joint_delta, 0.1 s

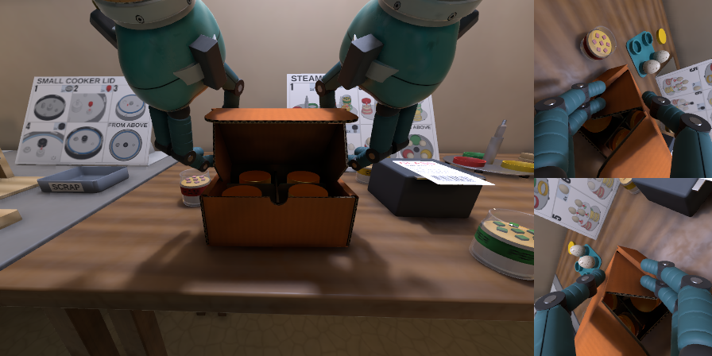R joints 97 55 -77 135 49 -92 -109, 465 -92 136, 70 2 -71, -61 -52 -61, 42, tips 0 -30 145, 12 29 146, -12 29 147. L joints 112 53 -92 135 -130 85 83, 458 78 136, 72 -1 -70, 60 -50 62, 44, tips 0 32 146, 12 -29 146, -12 -29 146. Torso joints 468. Base. Head 2 21. Camera 201 3 177, 93 3 -36, 3 -100 0

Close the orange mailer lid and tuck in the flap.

R500498499500499498502499t500499500i500500500m500498499 L500498500499503502499485t500496499i500500500m500501500 B500500500
